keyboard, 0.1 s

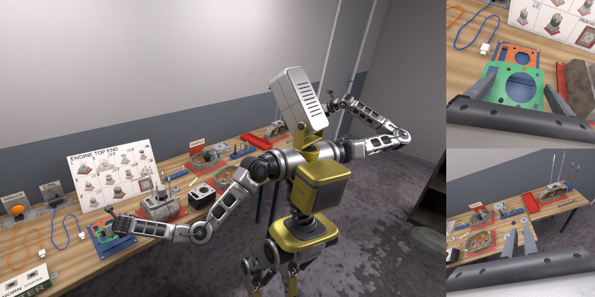R 529 445 1298, -46 57 68, 83 1 55, 14. L -437 815 755, -47 68 56, 77 0 64, 101. Base. Camera 893, 2 47 88, 100 -4 0

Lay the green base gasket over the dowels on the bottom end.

L> d3 r22 w6 x4
